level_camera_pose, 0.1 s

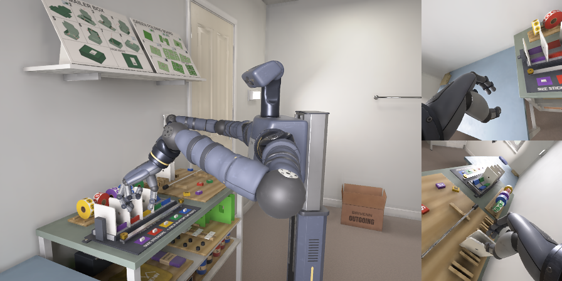R -252 342 1564, -1 100 -1, -33 -1 -94, 15, tips 15 32 124, 24 62 125, 7 62 125, -10 41 66, -22 39 59. L -195 299 735, 0 100 0, 100 0 2, 38, tips 15 -20 124, 24 -73 125, 6 -73 125, -10 -40 66, -22 -39 59. Base. Camera 492, 0 16 99, 100 0 0
R437586641499600499467499406015t500500500i500500500m500500500r500500500l500500500 L451575434500600500600500502038t500500500i500500500m500500500r500500500l500500500 B500500500

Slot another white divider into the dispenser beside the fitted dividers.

R437586644500600500467500406015i500501500m500500499 Lt500501500l501500499
